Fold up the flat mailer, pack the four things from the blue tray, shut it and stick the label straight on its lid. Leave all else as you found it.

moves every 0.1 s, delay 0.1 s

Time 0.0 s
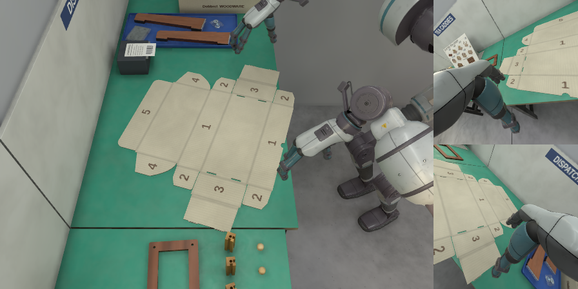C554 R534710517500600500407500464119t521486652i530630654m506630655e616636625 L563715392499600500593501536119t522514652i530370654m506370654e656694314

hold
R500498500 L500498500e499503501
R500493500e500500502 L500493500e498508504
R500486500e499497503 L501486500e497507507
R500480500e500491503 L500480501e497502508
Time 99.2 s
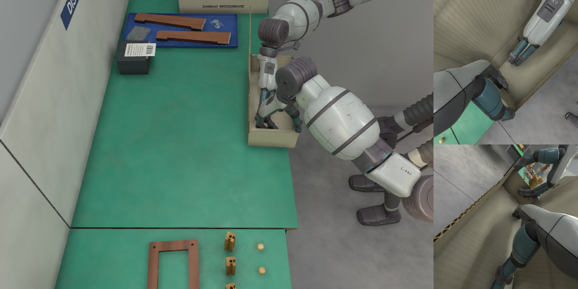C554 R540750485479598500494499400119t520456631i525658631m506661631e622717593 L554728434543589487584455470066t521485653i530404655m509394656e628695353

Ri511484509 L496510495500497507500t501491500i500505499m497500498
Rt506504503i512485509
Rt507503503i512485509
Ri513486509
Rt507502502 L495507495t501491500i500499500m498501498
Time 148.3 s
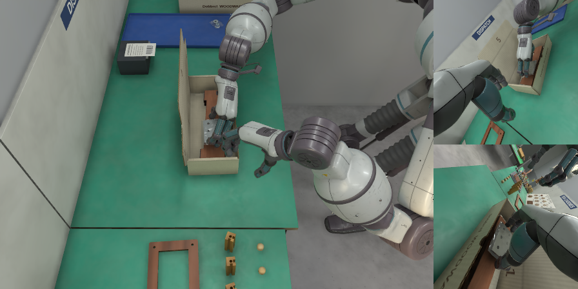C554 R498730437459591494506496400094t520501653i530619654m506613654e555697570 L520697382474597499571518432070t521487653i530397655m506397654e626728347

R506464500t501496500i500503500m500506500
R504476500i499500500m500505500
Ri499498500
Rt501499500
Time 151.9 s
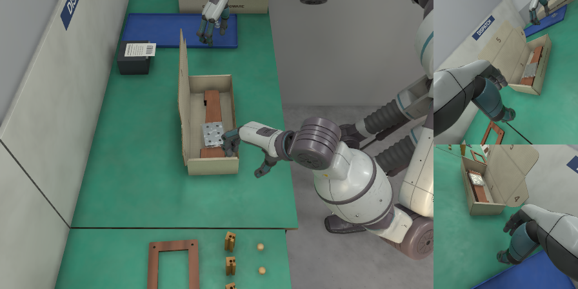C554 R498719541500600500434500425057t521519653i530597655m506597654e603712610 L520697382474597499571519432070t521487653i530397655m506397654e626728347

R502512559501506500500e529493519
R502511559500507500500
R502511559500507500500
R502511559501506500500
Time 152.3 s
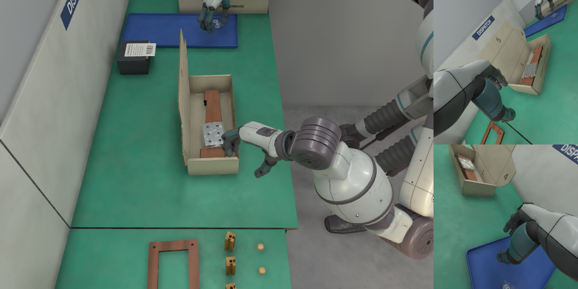C554 R499724567500600500427500431058t521519653i530597655m506597654e616708619 L520697382474597499571519432070t521487653i530397655m506397654e627728347

R502512559501506500500
R502511555501506500500
R501506534501504500500
R500502511
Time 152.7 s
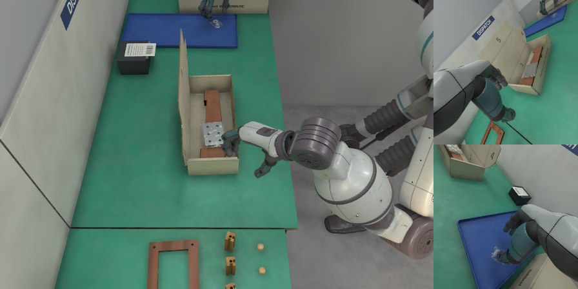C554 R499729593500600500421500439058t521519653i530597655m506597654e625704625 L520697382474597499571519432070t521487653i530397655m506397654e626728347

hold
hold
hold
hold
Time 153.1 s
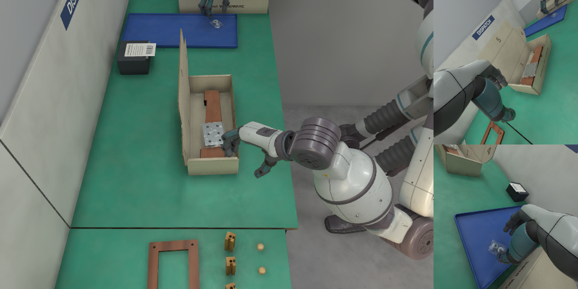C554 R499729595500600500420500439058t521519653i530597655m506597654e626703626 L520697382474597499571518432070t521487653i530397655m506397654e626728347

hold
R501499500
hold
hold
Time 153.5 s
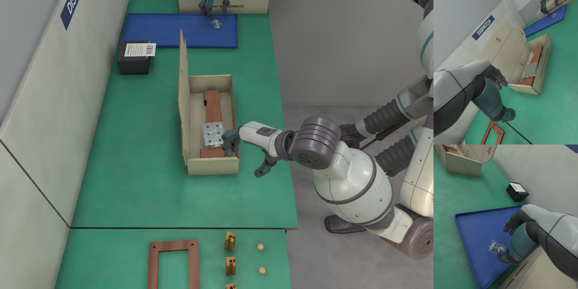C554 R499729595500600500420500439058t521519653i530597655m506597654e626703626 L520697382474597499571518432070t521487653i530397655m506397654e626728347

hold
R500510501
R500520502
R501522502
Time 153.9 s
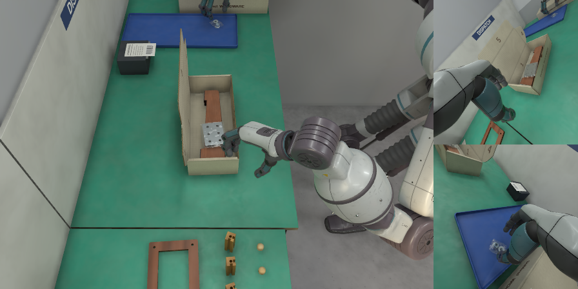C554 R500732596500600500420500439058t521519653i530597655m506597654e626704626 L520697382474597499571518432070t521487653i530397655m506397654e626728347

R500517502
R500514501
R500513500
R500512500
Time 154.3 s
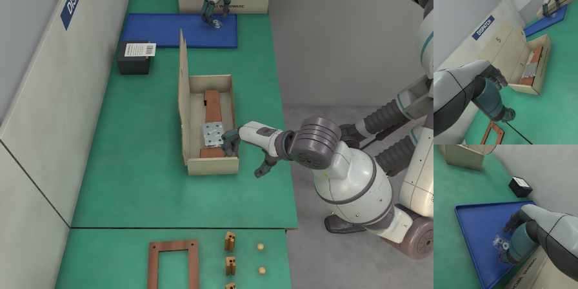C554 R500739596500600500420500439058t521519653i530597655m506597654e628706624 L520697382474597499571518432070t521487653i530397655m506397654e626728347

R500511500
R500507500
hold
hold
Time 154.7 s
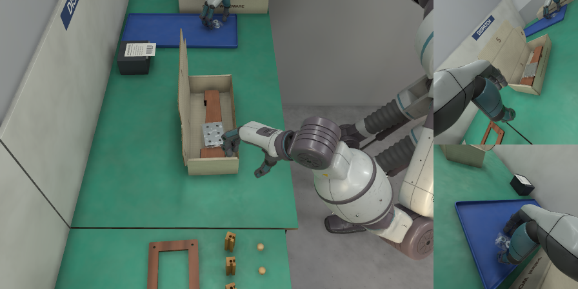C554 R500743596500600500420500439058t521519653i530597655m506597654e628708624 L520697382474597499571518432070t521487653i530397655m506397654e626728347

Rt500502500i500498500m500498500
Rt500505500i500495500m500495500
Rt500505500i500495500
Rt500505500i500495500m500495500
Rt500504500i500494500m500495500
Rt500504500i500494500m500495500
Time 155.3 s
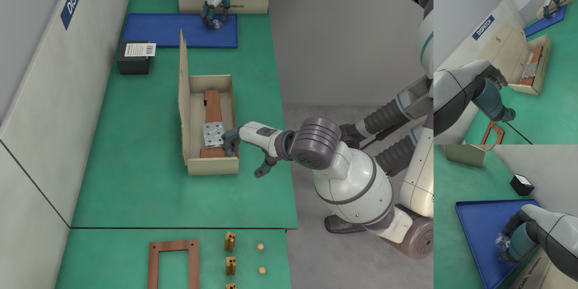C554 R500743596500600500420500439047t521524653i530592655m506591654e628708624 L520697382474597499571518432070t521487653i530397655m506397654e626728347

Rt500504500i500494500m500495500
Rt500504500i500494500m500495500
Rt500505500i500494500m500495500
Rt500505500i500494500m500495500
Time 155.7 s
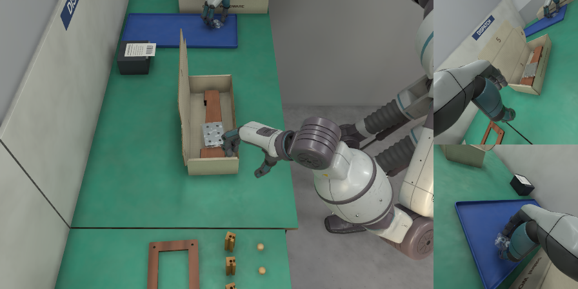C554 R500743596500600500420500439036t522528654i530585655m506585654e628708624 L520697382474597499571518432070t521487653i530397655m506397654e626728347

Rt500505500i500494500m500495500
Rt500505500i500494500m500495500
Rt500506500i500493500m500495500
Rt500506500i500493500m500495500
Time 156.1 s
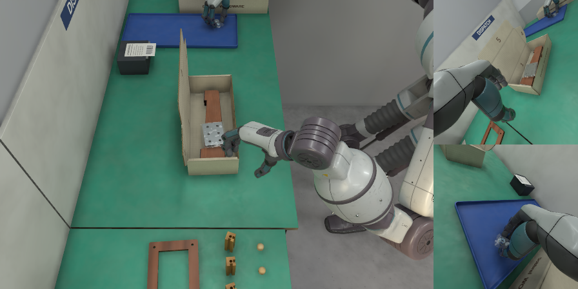C554 R499743596500600500420500439025t522533654i530578655m506580655e628708624 L520697382474597499571518432070t521487653i530397655m506397654e626728347

Rt500506500i500492500m500495500
Rt500506499i500492499m500494499
Rt500507499i500491499m500494500
Rt500507499i500492499m500495500
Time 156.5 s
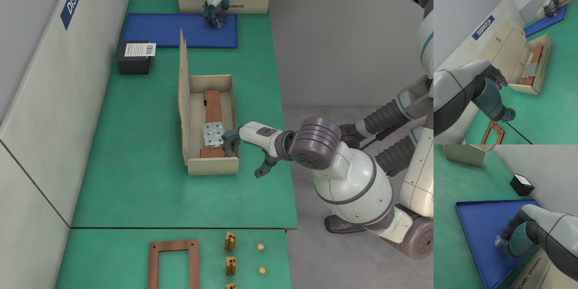C554 R500743596500600500420500439012t522539654i530570655m506573654e628708624 L520697382474597499571518432070t521487653i530397655m506397654e626728347

Ri500493499m500495500
Rt500505500i500493499m500494500
Rt500505500m500494500
Rt500506500m500494500
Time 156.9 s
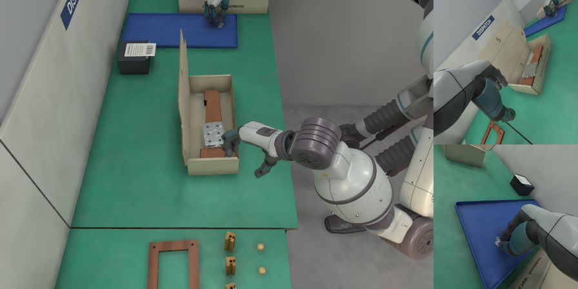C554 R500743596500600500420500439002t522543654i530564655m506568655e628708624 L520697382474597499571518432070t521487653i530397655m506397654e626728347

Rt500507499m500493499
Rt500506498i499495498m500497498
Rt501513496i499491497m501496498
Rt502519494i499486495m501495497
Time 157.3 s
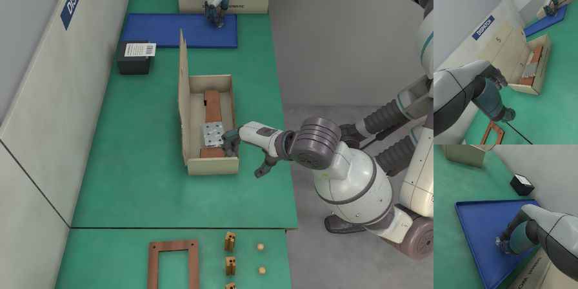C554 R500743596500600500420500439000t521544654i530564655m505563655e628708624 L520697382474597499571518432070t521487653i530397655m506397654e626728347

Rt502522493i499485494m501494497
R500500500
R500498500
R500489500
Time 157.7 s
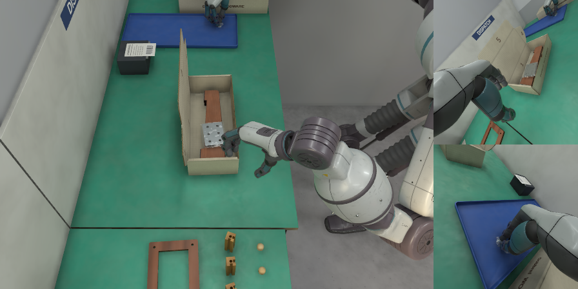C554 R500743596500600500420500439000t521545654i531565656m506561654e628708624 L520697382474597499571518432070t521487653i530397655m506397654e626728347

R500480500
R500475500e496494503
R500476500t502520493
R500485500
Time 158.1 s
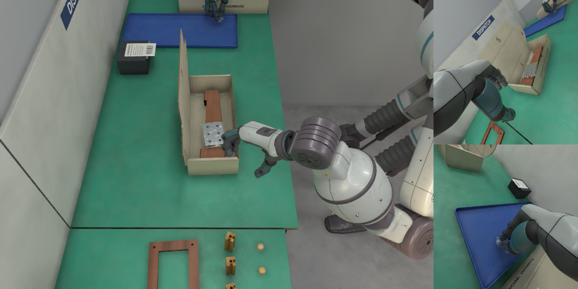C554 R500734596500600500420500439000t521545654i531565656m506561654e627706625 L520697382474597499571518432070t521487653i530397655m506397654e626728347

hold
R500500500
hold
R500500499
R499496484500502500500
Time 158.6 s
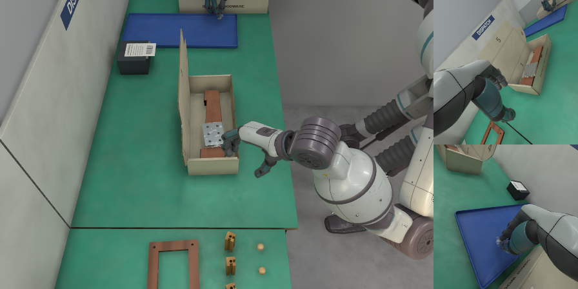C554 R500732596500600500420500439000t521546654i531565656m506561654e627704625 L520697382474597499571518432070t521487653i530397655m506397654e626728347

R497490462500503500500
R496486449500503500500
R496485446500504500500
R497485447500504500500
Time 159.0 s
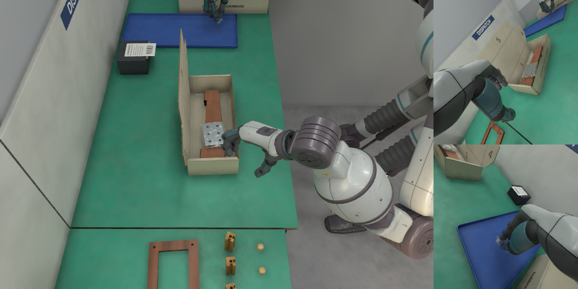C554 R499728583500600500418500442000t521546654i531565656m506561654e623706623 L520697382474597499571518432070t521487653i530397655m506397654e626728347

R497485447499504501500
R497486448499504501500e477513481
R497486448500504500500e473514478
R496486447500503500500
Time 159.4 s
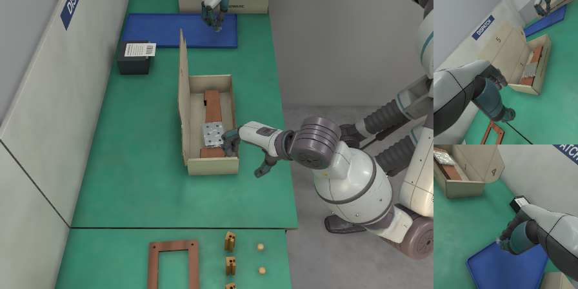C554 R498722560500600500415500448000t521546654i531565656m506562654e615711617 L520697382474597499571518432070t521487653i530397655m506397654e626728347

R496486447499503500500
R497489447499501500500
R498492447500497500500
R498495447500493500500
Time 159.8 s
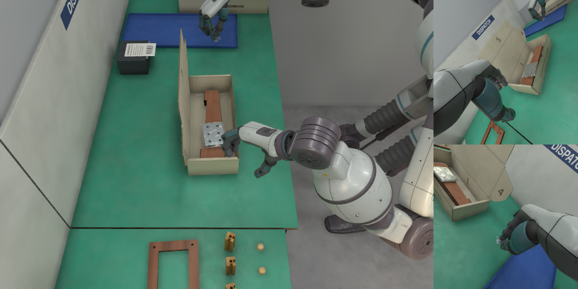C554 R497716536500600500413500451000t520546654i531565656m506562654e602715606 L520697382474597499571518432070t521487653i530397655m506397654e626728347

R498498446499489500500
R499500446499487500500
R499501446499486500500
R499502446499486500500
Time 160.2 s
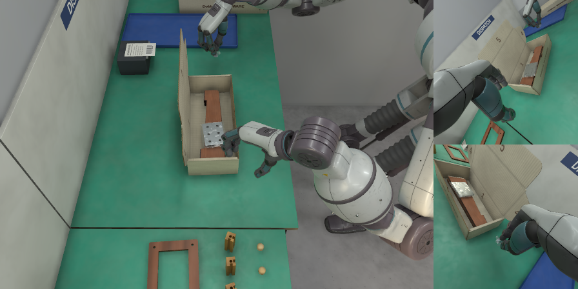C554 R497715512500600500421500439000t521546654i531565656m506562654e590718594 L520697382474597499571518432070t521487653i530397655m506397654e626728347

R499502446500486500500
R499501446500486500500
R499501445499486500500
R499502446499486500500
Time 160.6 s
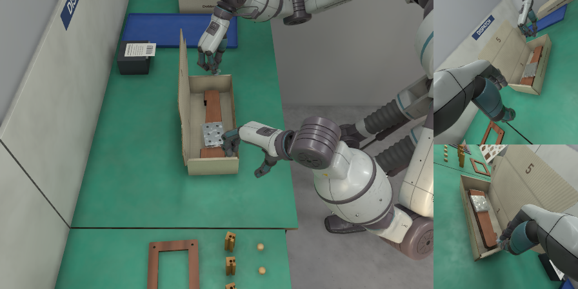C554 R497716489500600501436501423000t521547653i531565656m506562654e579718580 L520697382474597499571518432070t521487653i530397655m506397654e626728347

R499503448499486501500
R499511461499490501500
R499521477499494500500
R500529490e509513492
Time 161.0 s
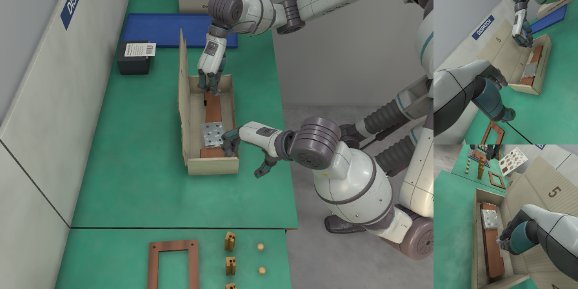C554 R497718467500600501452500412000t521547653i531566656m506562654e570718566 L520697382474597499571518432070t521487653i530397655m506397654e626728347

R501532498e514514497
R500528501
R500519501
R500513500
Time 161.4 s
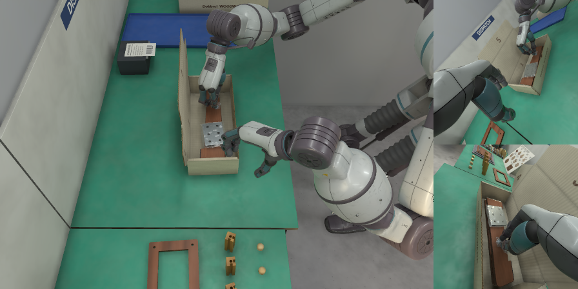C554 R497730464501600500454500411000t521547653i531566656m506562654e575723565 L520697382474597499571518432070t521487653i530397655m506397654e626728347

R500512500
R500508500
hold
R500502501
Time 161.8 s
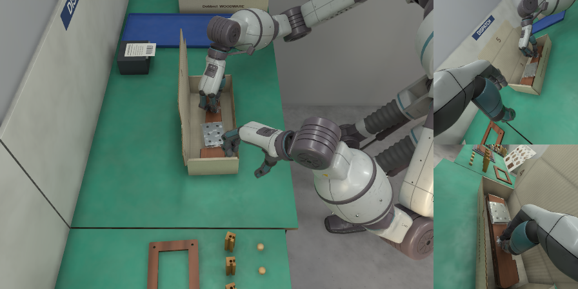C554 R497735464500600500454500411000t520547653i531566656m506563654e577725565 L520697382474597499571518432070t521487653i530397655m506397654e626728347

hold
R500502500501500500500
Rt502513496i498488496m500499498
R500501500t502495499i499506500m499513500
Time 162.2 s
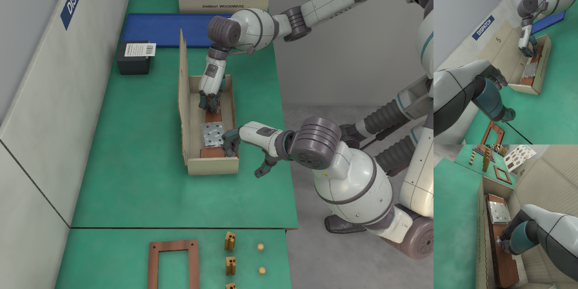C554 R497735464500600500454500411000t520548653i531566656m506563655e577725565 L520697382474597499571518432070t521487653i530397655m506397654e626728347

R500500501t501477501i499523500m500523501
Rt502472501i499530500m500527501
R499495500t500477501i499529498
R500487500i499521495m500512499
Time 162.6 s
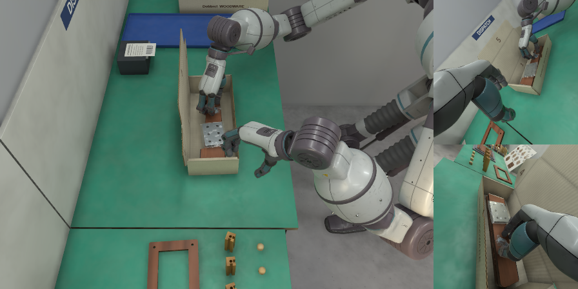C554 R497735465500600500454500411042t521525654i530588656m506587655e577725565 L520697382474597499571518432070t521487653i530397655m506397654e626728347

R500479500t500497499i500506498
R502476500i501500500m500504500
R504470500i501496501
R505463500i500497501
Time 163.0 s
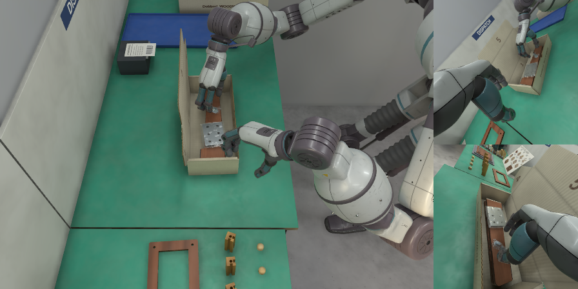C554 R497726464500600500454500411057t521520653i530598654m506596654e574722565 L520697382474597499571518432070t521487653i530397655m506397654e626728347

R504471500
R502487500
hold
hold
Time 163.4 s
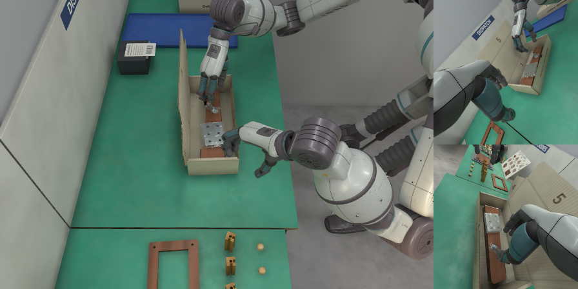C554 R499716465500600500454500411056t521520653i530596655m506596655e570718564 L520697382474597499571518432070t521487653i530397655m506397654e626728347

hold
hold
hold
hold
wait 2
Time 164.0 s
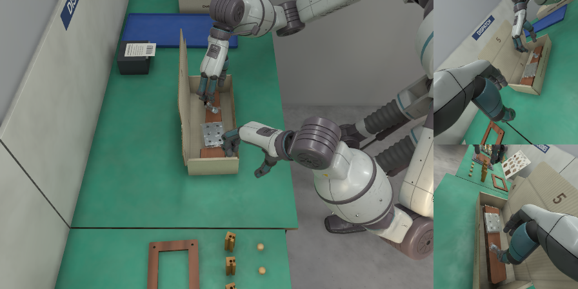C554 R499716465500600500454500411056t521520653i530596655m506596655e570718564 L520697382474597499571518432070t521487653i530397655m506397654e626728347

hold
hold
Rt500503500i500497500m500497500 L494498504498508502500t500496500i500503500m500503500
R499499501500499500500t500505500i500495500m500495500 L487496508497516504500t500493500i500506500m500506500
R496493508500492503500m500495500 L484495508497519504500t500490500i500509500m500509500
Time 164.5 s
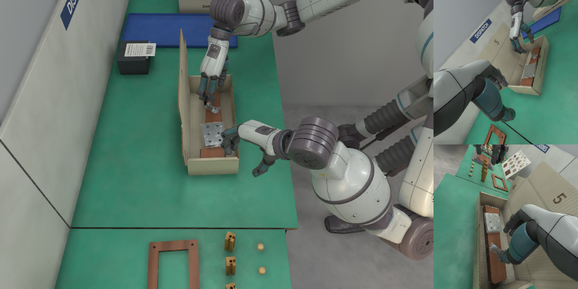C554 R499716465500600500454500411053t521521653i530594655m506595655e570718564 L518696383472596499565518426066t521485653i530398655m506399654e625728347

R494487515500485507500t500502500i500499500m500499500 L484495508497519504500t500499500i500501500m500501500e478490498
R493484519500482508500t501508499i500495499m500497499 L484495509496519504500t500493500i500504500m500502500
R493484519499482508500t500501500i500499500m500499500 L485495510496519504500t500501500i500502500
R492484519499482508500t500503500i500497500m500498500 L485495509497519504500t500497500i500505500m500504500
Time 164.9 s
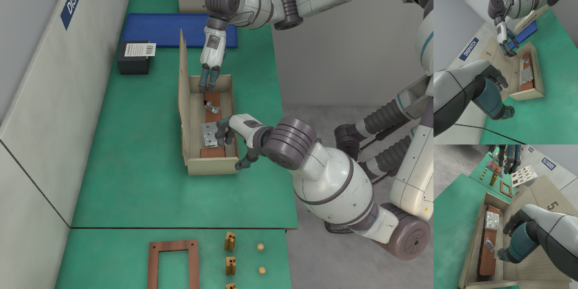C554 R496711471490600499475497403042t522527653i530589654m506591654e568715569 L511694387467594502540516410054t521478653i530404655m506404654e616723345

R493484518500482508500t499498500i500502500m500501500 L485495508497519504500t500497500i500504500m500504500
R493484518500482508500t500498500i500501500 L484495508497519505500t500499500i500502500m500500501
R492485518500483508500m500501500 L484495508497519505500t501488499i500508499m500503500e474489505
R492485519500483507500 L484495509497519504500t500499500i500501500m500501500e473489507
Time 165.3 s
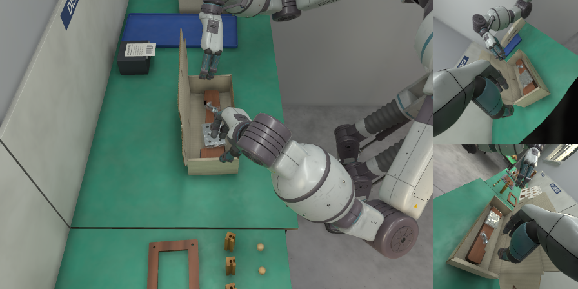C554 R492704478478597494503494400044t521526653i530590654m506591654e567709575 L504692391462592508511513401048t521476653i530408655m506407655e606717344

R493485519500482507500 L485495509496519504500t500498500i500503500m500502500e476480497
R492485519500482508500 L485495509496519504500t499504500i500497500m500501500e480474490
R492484519500482508500 L485494508497519504500t500502500e481471489
R492484519500482508500 L484494507497519504500e480472492
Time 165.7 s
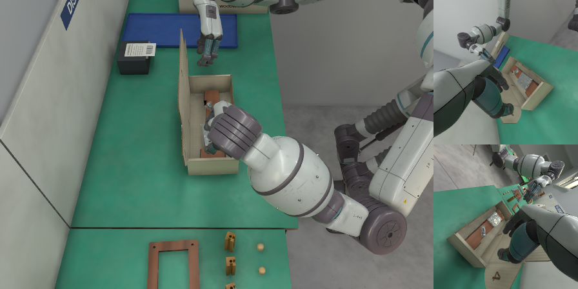C554 R488697486469594486530496405045t522525653i530590654m506591654e565704579 L497689395460590514481507402044t521474653i530411655m506409654e595709344

R492486519501482508500 L484495508497518504500e479472494
R491487518501483507500 L483496508497518504500e479474497
R490488516500485507500 L482497507497517504500e479474499
R485495512500488505500 L480502504498513503500e481477501
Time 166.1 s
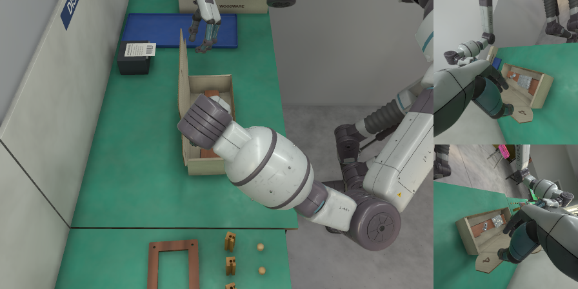C554 R484690494463590476555501416045t522525653i530590654m506591654e562698582 L489687399459589522454500411045t521474653i530409654m506409654e586696341

R480503508500491503500 L478506502499509502500e482485507
R479510503500495501500 L478512500499506501500
R481517500501498500500 L481518499
R489523500501500500500 L489523500500499500500
